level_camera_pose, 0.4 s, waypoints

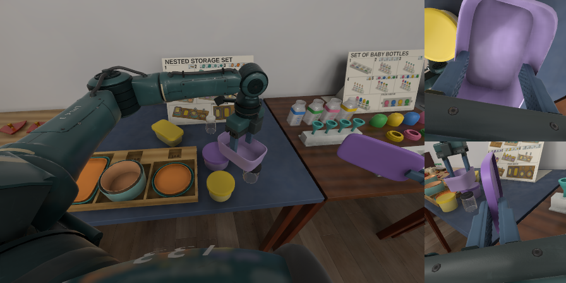R 494 344 256, -78 0 63, 63 -2 78, 10. L 91 376 386, 0 100 0, 73 0 68, 63. Base. Head 24 43. Camera 519, 0 68 73, 100 0 0
R623586314422500563563498578010 L523594346500600500573500568063 B500500500 E500500

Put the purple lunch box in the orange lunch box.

R624586314423500563542425552000 L493594344500600500580500560073
